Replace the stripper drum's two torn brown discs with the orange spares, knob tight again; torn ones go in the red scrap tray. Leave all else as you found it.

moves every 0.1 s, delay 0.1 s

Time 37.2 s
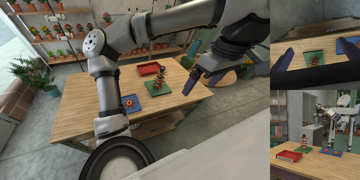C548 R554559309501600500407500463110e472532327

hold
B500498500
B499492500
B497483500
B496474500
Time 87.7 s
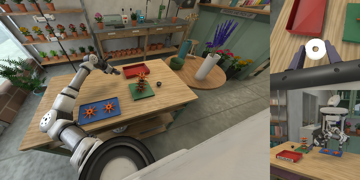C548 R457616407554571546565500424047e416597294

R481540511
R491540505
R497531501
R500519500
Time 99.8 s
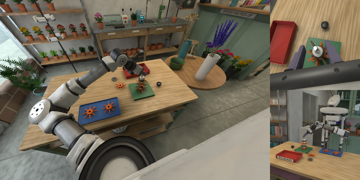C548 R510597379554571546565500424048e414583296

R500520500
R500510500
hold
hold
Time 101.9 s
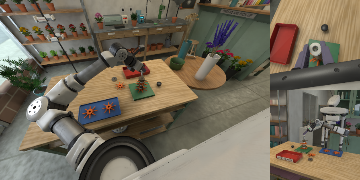C548 R511585379554571546565500424027e416575299

R534510500
R543520500
R547523500e523503529
R548525500
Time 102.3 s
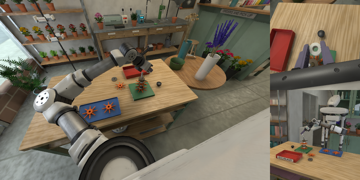C548 R526590379554571546565500424027e423574309

R549525500
R549524500
R549523500
R549524500
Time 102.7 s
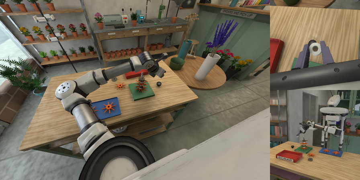C548 R547600380554571546565500424027e435575321

R548525500
R544529499
R539533499
R530539500
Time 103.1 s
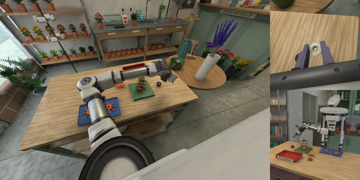C548 R566612380554571546565500424027e450580331

R521542500
R512543500
R506539499
R501530500
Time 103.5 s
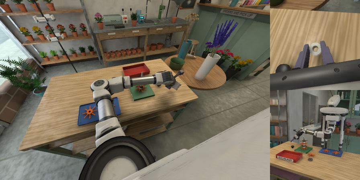C548 R575629380554571546565500424027e456591333

R499519500
R499508500
R500502500
hold
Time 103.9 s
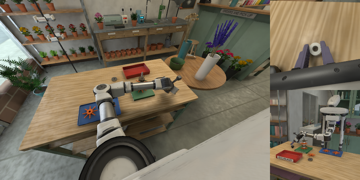C548 R575636380554570546565500424027e456594332

hold
R500502500500500500521
hold
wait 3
R500499500
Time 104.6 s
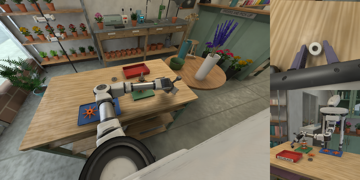C548 R575636380554571546565500424048e456594332

R500492500
R500481500
R498467500
R496455500e497470503
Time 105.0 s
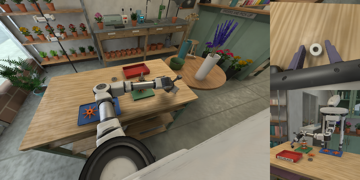C548 R575631380554570546565500424048e455590332

R490449500
R484448500
R476452501500500500507
R468457501
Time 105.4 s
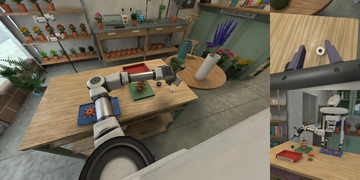C548 R569610380554570546565500424048e450577331

R461464500
R455471500
R451478500
R448484501
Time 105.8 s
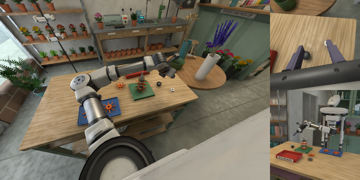C548 R552596380554570546565500424055e436572321

R447487501
R447489501
R447490500499500501500
R447490500
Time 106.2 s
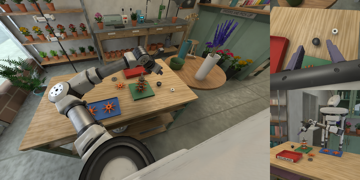C548 R527589379554571546565500424055e422574308

R453491500
R463493501
R476495501500500500500
hold
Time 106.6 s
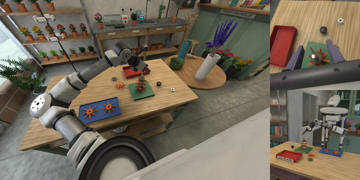C548 R512586379554571546565500424055e415576298

R498500500
hold
hold
R500511499
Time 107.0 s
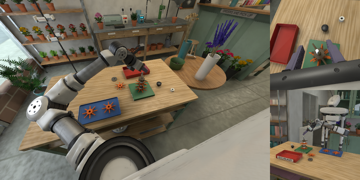C548 R510586379554571546565500424055e415577298

R500523499
R500535500
R500540500
R500534500
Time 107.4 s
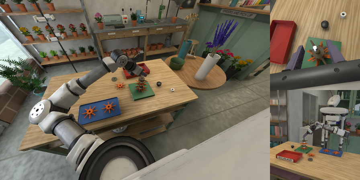C548 R510599379554571546565500424055e414584295

R500523500
R500512500
hold
hold
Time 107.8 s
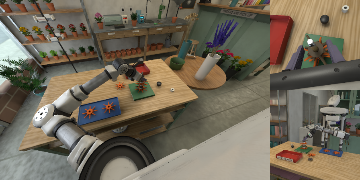C548 R510606379554571546565500424055e414587294

R500499500500500500460
R500499500500500500460
R500500500500500500460
hold
R500500500500500500460
R500500500500500500490
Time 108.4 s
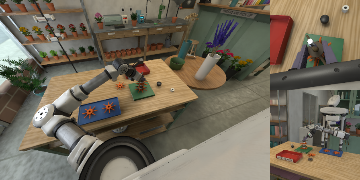C548 R510605379554571546565500424034e414587294

R500500500500500500490
R500500500500500500490
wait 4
R500488500
R500474500
R500463500
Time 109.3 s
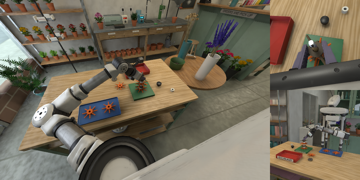C548 R510600379554571546565500424034e414584295

R500458500
R500459502
R501466505
R501482514
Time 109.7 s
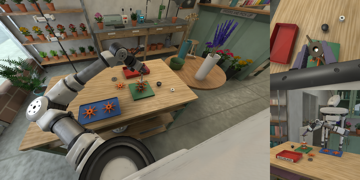C548 R510583380554571546565500424034e415575298

R502498525
R503511537e515508522
R504518546
R504521550
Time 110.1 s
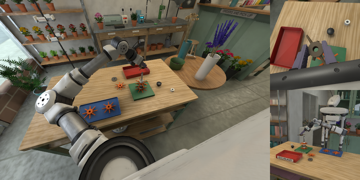C548 R511587394554571545564500424034e421577307

R504521551
R503521552
R503521552
R504522552
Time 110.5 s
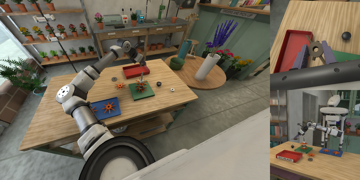C548 R512596416554571545564500423034e432580318

R504522551
R504522551
R503523549
R503530542
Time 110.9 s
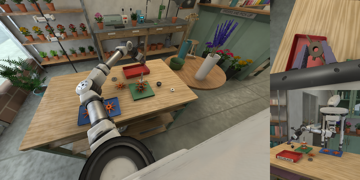C548 R514605437554571545564500423034e447582329

R502536532
R501536519
R500529509
R499517503
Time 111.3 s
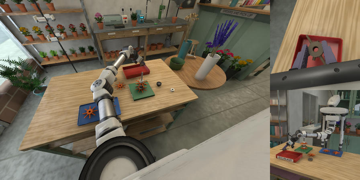C548 R514619446554571546565500424034e456587333

R500506501
R500501500
hold
R499501499
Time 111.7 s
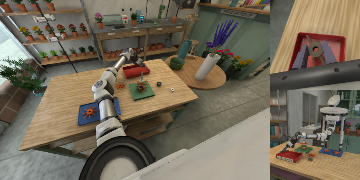C548 R514621446554571546565500424034e456588333

R496507499
R492515498
R493523499
R497527500
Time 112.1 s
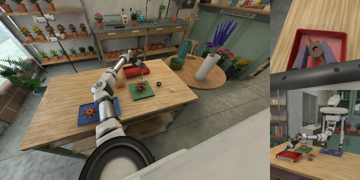C548 R512626445554571546565500424034e455591332

R500524500
R500516500
R500507499
hold
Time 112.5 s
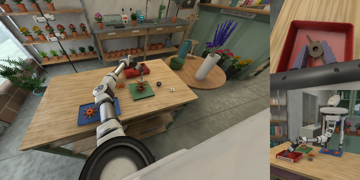C548 R512634445554571546565500424034e456595332

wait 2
R500500501500500500521
hold
R500500500
hold
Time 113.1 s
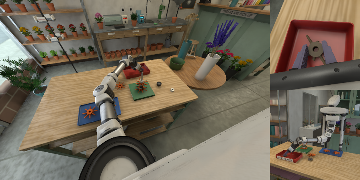C548 R512634445554571546565500424034e456595332

hold
hold
hold
hold
R500493500
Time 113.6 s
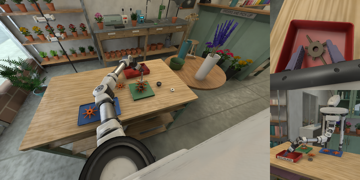C548 R512634445554571546565500424055e456595332

R500482500
R500467499
R500455497
R499449491500500500493
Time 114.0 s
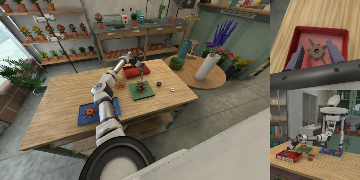C548 R512621445554571546565500424055e454589332

R499451482
R499459470
R498468460
R498476453e464496477
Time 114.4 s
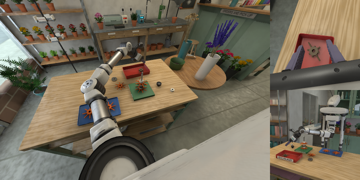C548 R512604433553571546565501424048e443581327

R498481449e464500473
R498484448
R498485448
R498485447
